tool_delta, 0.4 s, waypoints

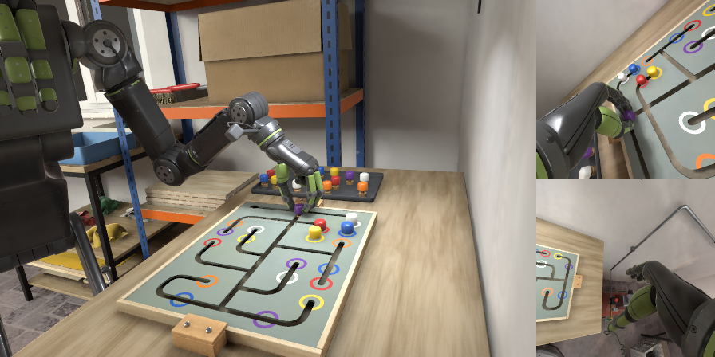R -234 17 369, 0 100 0, 63 0 -78, 96, tips 15 -12 123, 21 106 124, 4 106 125, -13 107 122, -28 104 102. L 41 292 712, 0 100 1, -91 -1 41, 14, tips 14 -33 124, 23 -62 125, 7 -62 125, -10 -43 56, -22 -42 51. Base. Camera 329, -2 31 95, 100 8 0

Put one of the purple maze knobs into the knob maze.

R499500500 L538505500500500500486t502487496i499507498m500505498r500500501l500500500 B500500500
